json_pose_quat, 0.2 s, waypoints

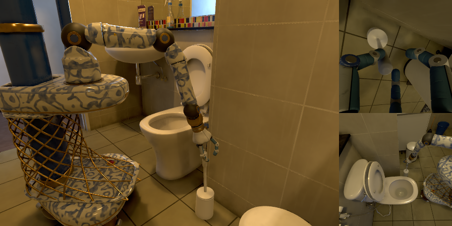R 603 56 379, 36 1 -93, 57 -79 21, 43, tips 0 -30 147, 25 15 147, -26 16 146. Camera 486 -818 940, -8 93 -36, 100 8 -1
{"arm": {"position": [0.603, 0.056, 0.379], "rotation": [0.053, 0.930, 0.319, 0.174], "gripper": 0.043, "thumb": [0.000, -0.030, 0.147], "index": [0.025, 0.015, 0.147], "middle": [-0.026, 0.016, 0.146]}}

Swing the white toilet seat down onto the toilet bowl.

{"arm": {"position": [0.594, 0.064, 0.424], "rotation": [0.048, 0.932, 0.314, 0.175], "index": [0.025, 0.014, 0.147], "middle": [-0.026, 0.015, 0.146]}}
